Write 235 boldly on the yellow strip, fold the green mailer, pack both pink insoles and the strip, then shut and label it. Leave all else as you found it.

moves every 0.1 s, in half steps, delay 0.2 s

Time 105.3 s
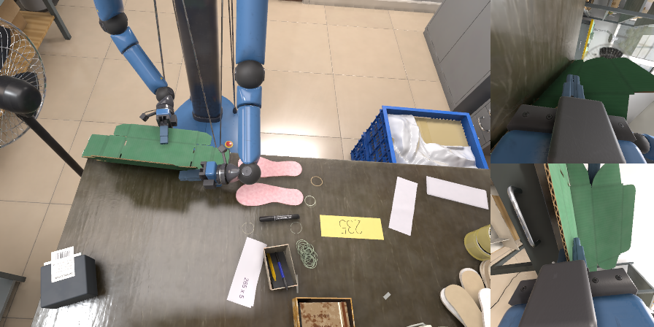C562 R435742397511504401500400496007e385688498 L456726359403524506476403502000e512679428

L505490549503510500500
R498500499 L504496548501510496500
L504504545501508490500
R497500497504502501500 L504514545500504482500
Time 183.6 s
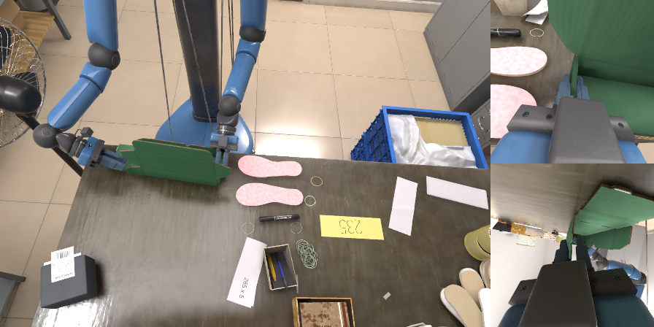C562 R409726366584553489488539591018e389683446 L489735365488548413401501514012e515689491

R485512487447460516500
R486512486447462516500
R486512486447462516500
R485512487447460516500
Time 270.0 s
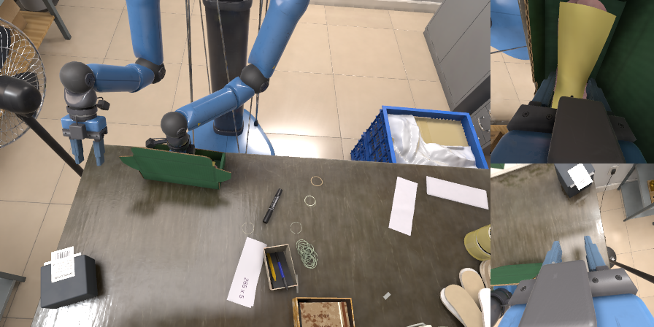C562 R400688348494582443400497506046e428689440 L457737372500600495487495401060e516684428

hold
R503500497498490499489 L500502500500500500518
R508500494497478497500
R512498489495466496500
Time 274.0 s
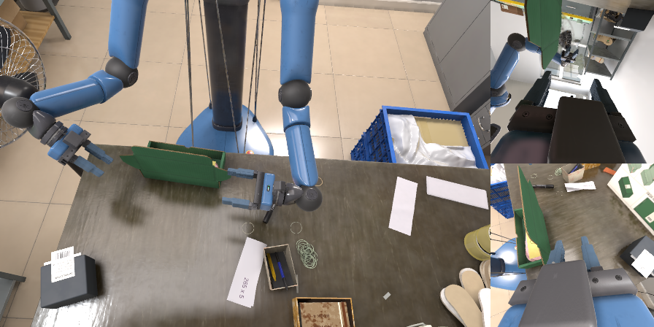C562 R412687346573561468470486406035e409679427 L494691337401500514486500401078e545674405

B473491500
B489496500
L503510487502500501500
hold
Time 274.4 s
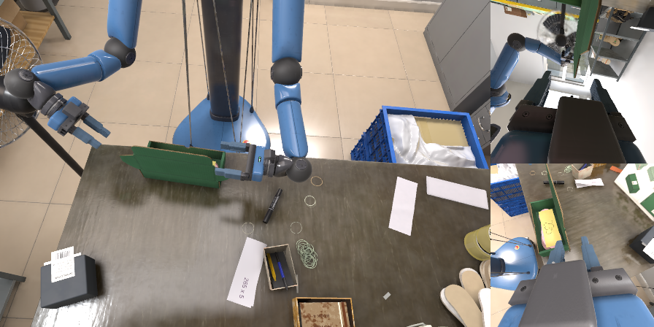C562 R407686365573560467470484406035e405679445 L489689355401501514486499401078e541674423

hold
hold
hold
L499496502
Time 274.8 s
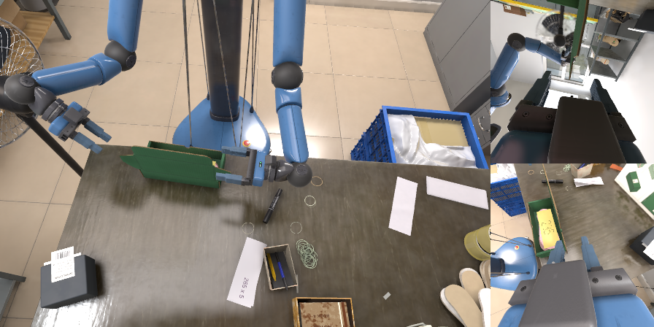C562 R408687362573561468470485406035e405679445 L490691352401500514486500401078e541674423

hold
hold
hold
R500520503503496500500
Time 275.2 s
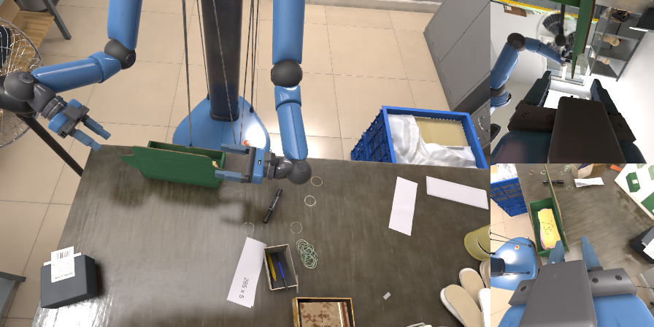C562 R407686363573560467470485406035e404679445 L489690353401500514486499401078e541674423

R500546506507492501500
R502566507510488501500
R500576506512486502500
R502568504510488503500
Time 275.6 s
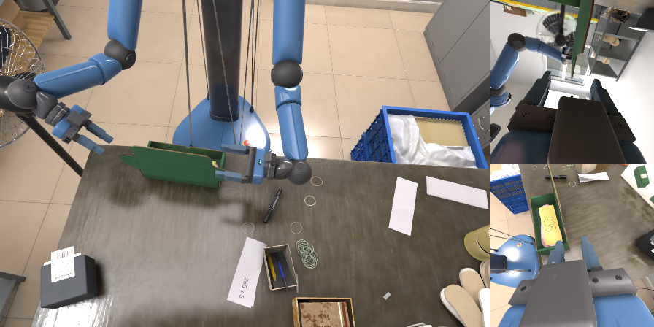C562 R407693363574562473474489404035e405679445 L489690353401500514486499401078e541674423

R502548504509492502500
R500524503506496502500
R500506503
hold
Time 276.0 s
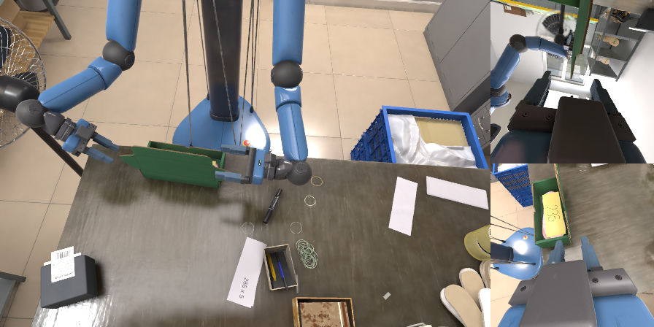C562 R408706364575564483482496402035e404678442 L489690353401500514486499401078e541674423

hold
hold
hold
hold
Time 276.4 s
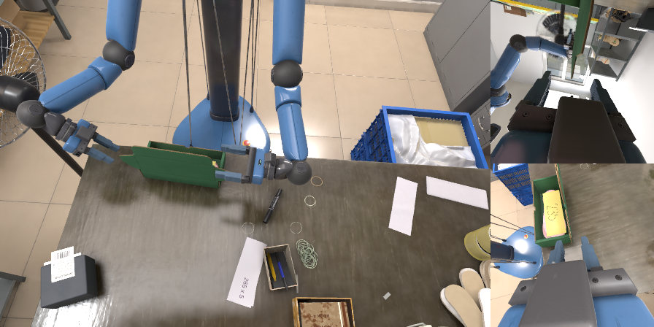C562 R408707364575565484482496402035e404678442 L489690353401500514486499401078e541674423

R497498500
hold
hold
hold
R506504500501498498500 L488500505503498500460
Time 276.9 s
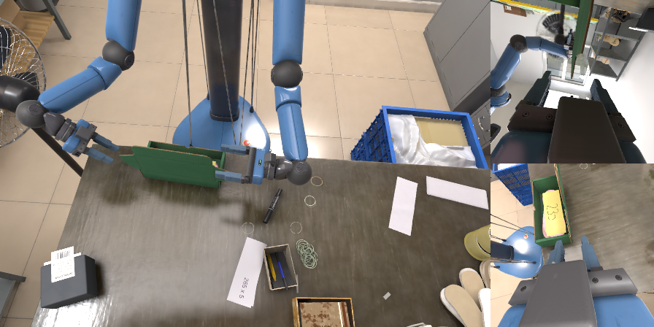C562 R407706364574565484482496402035e404678442 L489690353401500514486499401078e541674423

R513510500504496498500 L474500509503498500460
R521518500506494500500 L467500508503498500460
R527522499507492498500 L468500507
R527522499 L472500505
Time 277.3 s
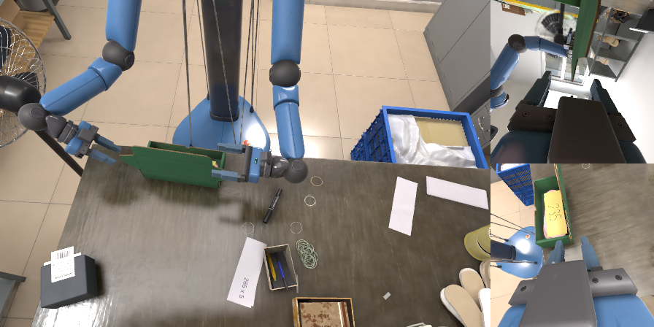C562 R409708364575564486484498401035e404677441 L485690354401500513487501401078e539675425

R523518498 L476500503499500502467
R514512499502500501500 L485500503
hold
hold
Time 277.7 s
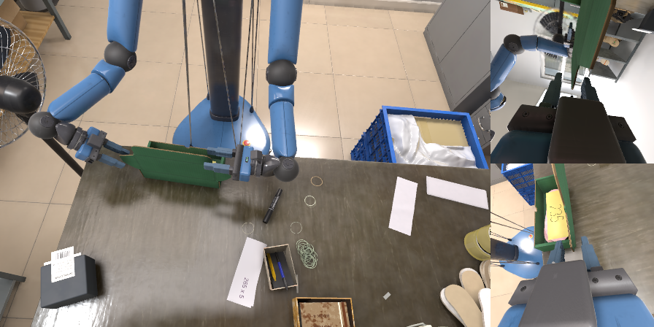C562 R415713364576564491487501401035e406677440 L480690355401500513487501401036e537676426

hold
hold
hold
R502498501500500500465 L500500500500500500465
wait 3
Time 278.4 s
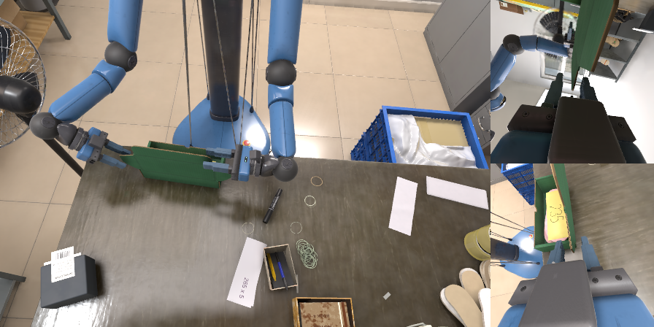C562 R415713364576564491487501401035e407677440 L479690355401500513487501401035e537676426

hold
hold
hold
hold
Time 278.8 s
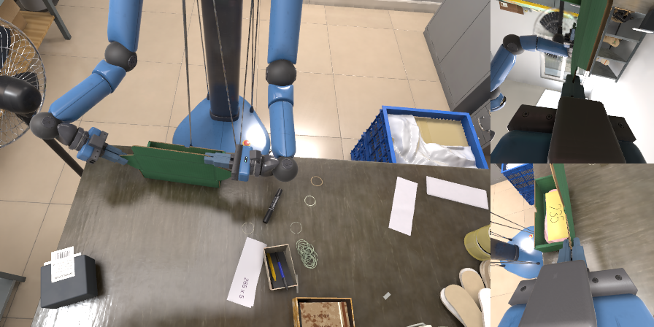C562 R415713364576564491487501401007e407678440 L479690355401500513487501401002e537676426

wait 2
L502500504487500500500
L501500508472500502500
R499500502 L502502513459500505500
L501504517448500506500
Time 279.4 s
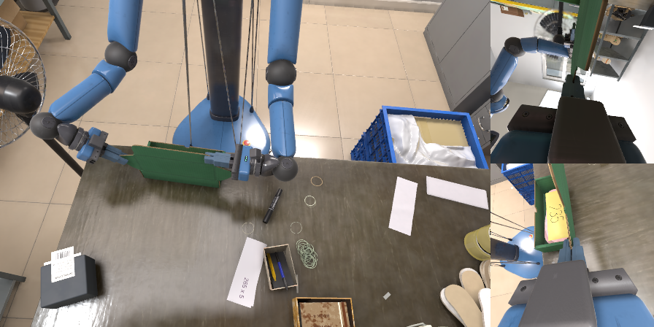C562 R415713364576564491487501401006e407678440 L479690356401500513487494401002e537676427

L503506518440500506500
L503508515437498507500
L504510514437498507500
L502512513437498507500
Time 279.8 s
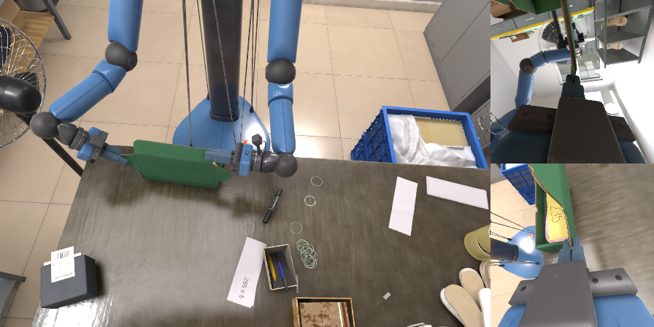C562 R415713364576564490487500401006e407678440 L480691359401500513488456411002e537679430

L502514513437498507500
L502514510435498508500
L502516507435498508500
L502518507437498507500
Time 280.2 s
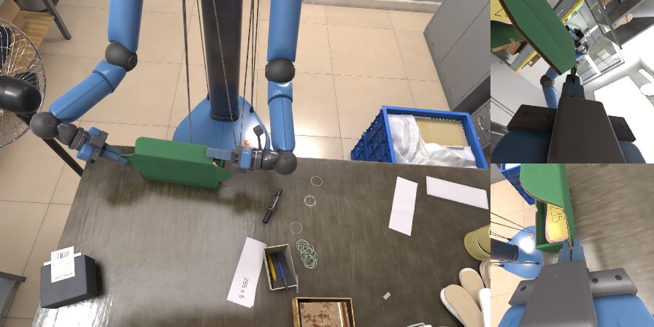C562 R415713364576565490487500401006e407678440 L480694363401500513492420441002e537680433

L502518504437498507500
L502518501437498507500
L500518500437498509500
L501518498437498509500
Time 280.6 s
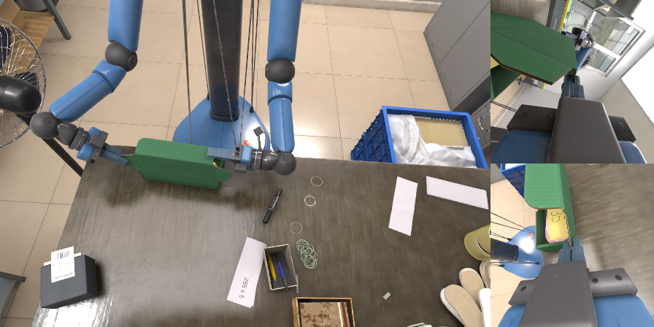C562 R415713364576565490487501401006e407678440 L480698364401500514498401484002e537681434

L500518497435498508500
L500516494438498508500
L499514492441498508500
L499512492444498507500
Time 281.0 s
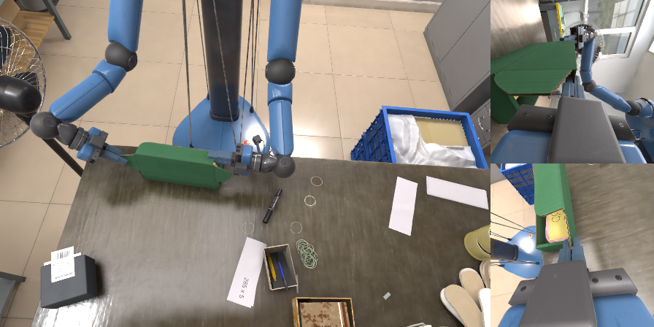C562 R415713364576565490487501401006e407678440 L480702364401500514504405530002e537680433

L501510493455498506500
L500506494469498505500
L500502497483498504500
hold
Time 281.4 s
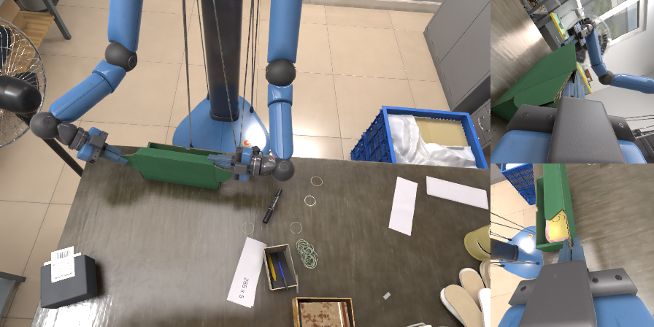C562 R415713364576564491487501401006e407678440 L480705362401501514508422562002e537678430

hold
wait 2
L502498501
hold
R500500500500500500500
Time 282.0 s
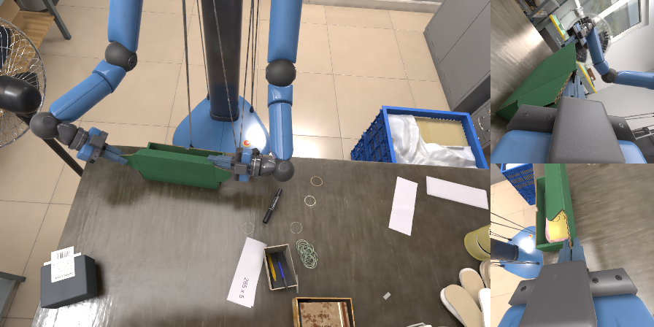C562 R415713364576564491487501401006e407678440 L480705362401501514508425565002e537678429

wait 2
L502494501507498501533
L502492504518498500500
L502490504530500499500
L502488507537500497500
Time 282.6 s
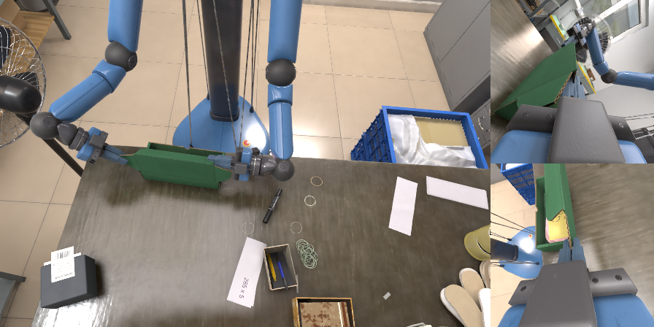C562 R415713364576564490487501401006e407678440 L480705362401501513508423563002e537679430

L502490507544500495500
L500490506545500494500
L500488506544500495500
L503486505544500495500
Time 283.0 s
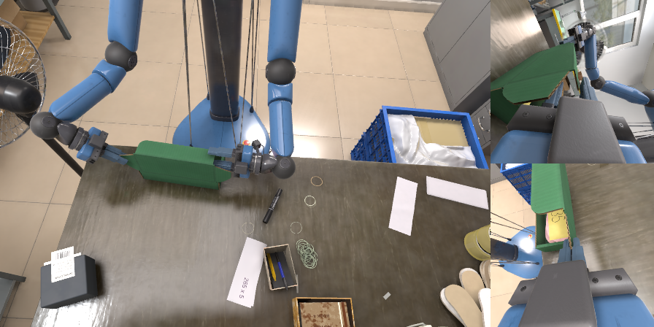C562 R415713364576564490487500401006e407678440 L481703363401500513505409540035e537680432

L520488501535500496500
L538490496522500495500
L543486492502504494500
L539476491482512493500
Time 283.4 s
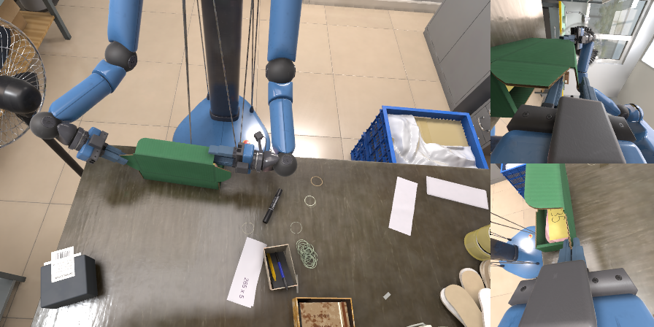C562 R415713364576564490487501401006e407678440 L482700364401500513501401510035e538681434

L529470491462516489500
L519468490448518487500
L513466490444520486500
L512466489444520486500
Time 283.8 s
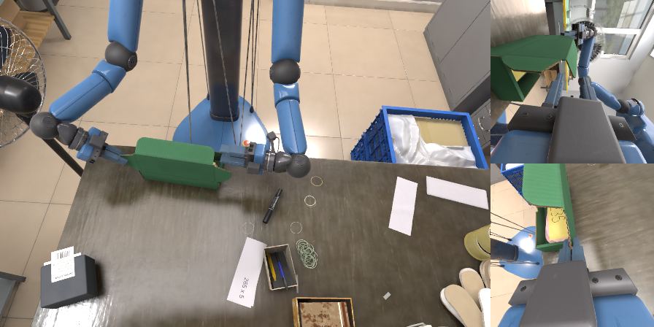C562 R415713364576564490487501401006e407678440 L491696362402508519496402521035e541678430

L513468488442518488500
L514474486442514488500
L513490488445512487500
L512506489449512488500
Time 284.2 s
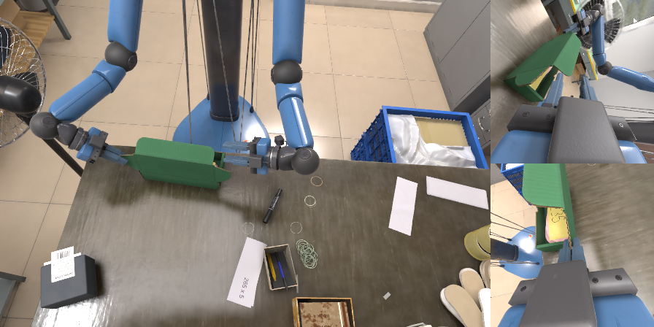C562 R415713364576564490487501401006e407678440 L494688360407528525493421561035e541675424

L509522489457514489500
L509534489462516489500
L511540491467518490500
L512542492469520490500
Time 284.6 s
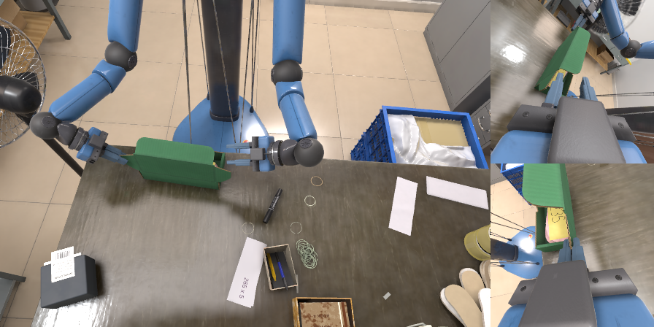C562 R415713364576564490487501401006e407678440 L497689357413545520495451587035e541675424

L509542492469516490500
L508542491467514490500
L509542489465512491500
L506540490467510493500
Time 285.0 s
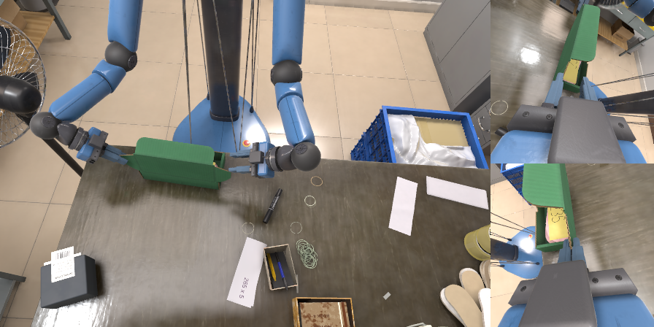C562 R415713364576564490487501401006e407678440 L499698355419556519505474597035e540674423

L491540495475508495500
L476538501487504497500
L472530502
L476522503498500499500
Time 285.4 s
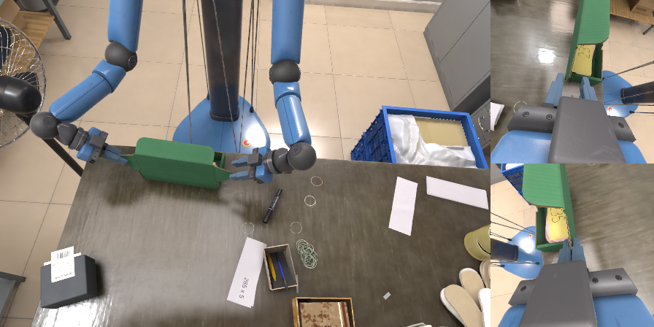C562 R415713364576564490487501401006e407678440 L499708353424563512513497599035e539676426

L485512503
hold
L500500500
hold
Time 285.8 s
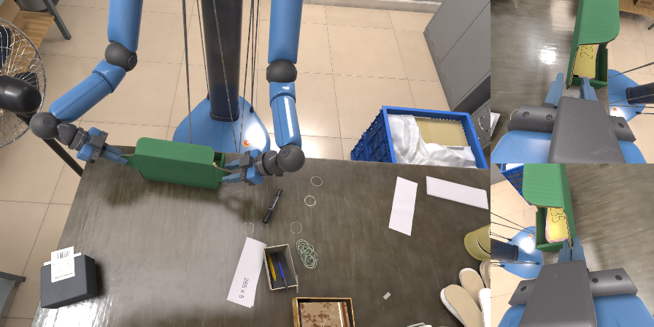C562 R415713364576564490487501401006e407678440 L494713354424564511513499599035e537677427

L500500500500500500465
hold
hold
hold
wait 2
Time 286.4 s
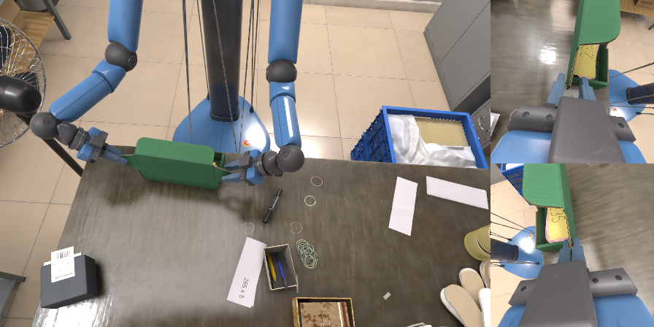C562 R415713364576564490487501401006e407678440 L494713354424564511513499599023e537677427

hold
hold
R500500503500510500500 L500498503500488500500
R503500505500522500500 L498498506500476500500
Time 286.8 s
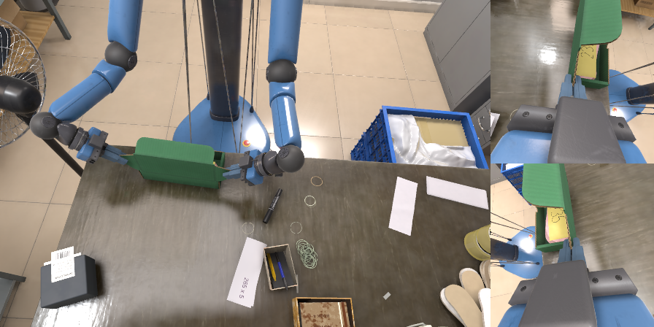C562 R415713364576564490487501401006e407678440 L494713354424564511513499599006e537677427

R505500510500534500500 L498500509500466500500
R507500511500542500500 L497500513500460500500
R507500511500546500500 L497500513500454500500
R507500511500548500500 L495500512500452500500
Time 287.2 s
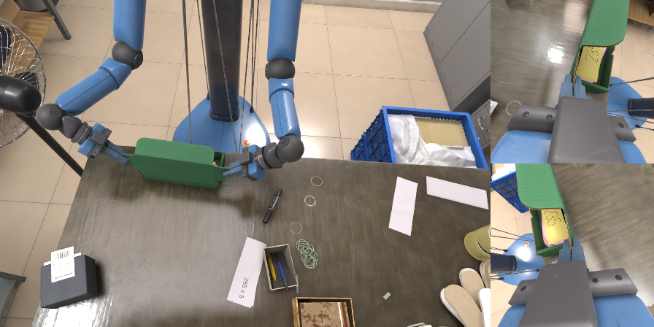C562 R415713365573564476468501405006e409682447 L494713355424564496493499600006e537681435

R511500509499548502500 L492500512498454499500
R512502508499546502500 L491500511497454500500
R515502507499546502500 L488500511499454502500
R515502507497546500500 L488500511499454502500
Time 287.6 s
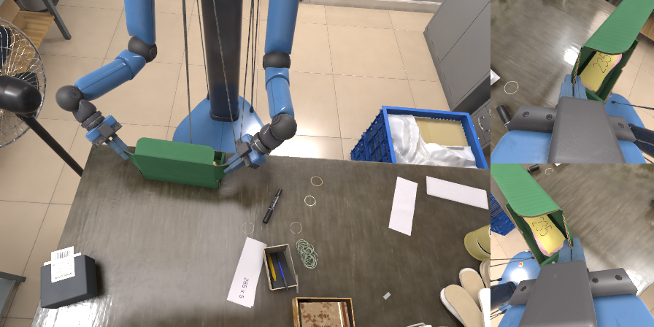C562 R417713367559565452437500423006e418688463 L494713357430565469459500591006e536688452

R515502507496546499500 L488502511496454502500
R515504507493546499500 L488502511492454504500
R515506507488546498500 L488504511489454504500
R515508507486546498500 L488506511486456504500
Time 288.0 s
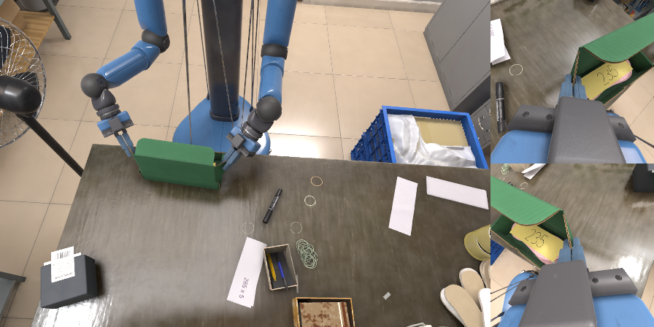C562 R419713369539563433414499449006e426691478 L492713359445563445430501571006e535691467

R515508507486544498500 L487506512485456505500
R515508507486542498500 L487506512486458507500
R512508505486534498500 L488504508488468505500
R510506503487524497500 L490504505489476507500
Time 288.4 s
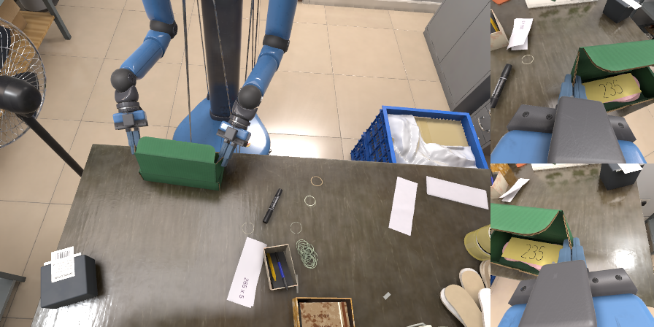C562 R422714371514555417402497482006e431690495 L490714362466554423410503543006e537691480

R509506502490520497500 L492506504489480507500
R509508502490520497500 L492506504490480505500
R509508502490520497500 L492506506490480505500
R507508504490520497500 L492506506489482507500
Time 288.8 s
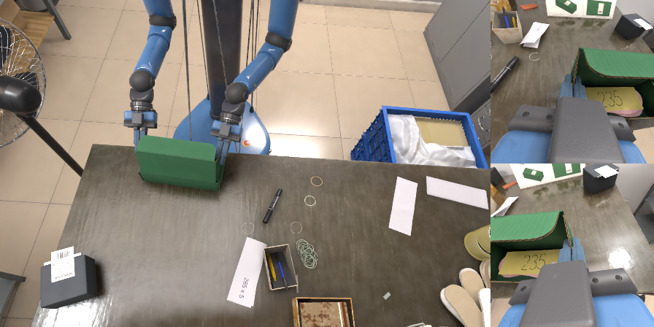C562 R424715372498546411400498502006e430689503 L488715363479546414403502524006e540691483

R509508502490518497500 L493506505491482508500
R509508502487518497500 L493506505492482506500
R505508504487514497500 L495508503489486504500
R505510504487508500500 L496508505486492504500
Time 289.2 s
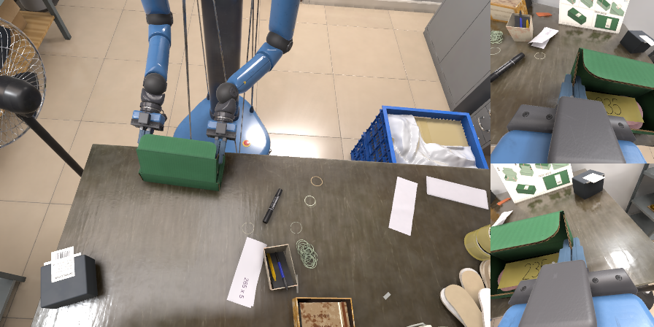C562 R425716372485538409401502516006e427688505 L487716364490538408400498509006e541691483

R502510504487504500500 L499508504488496505500
R505510504487504500500 L499508504489496504500
R503510505487506500500 L499510504487496502500
R502510504487504500500 L499508504487496502500
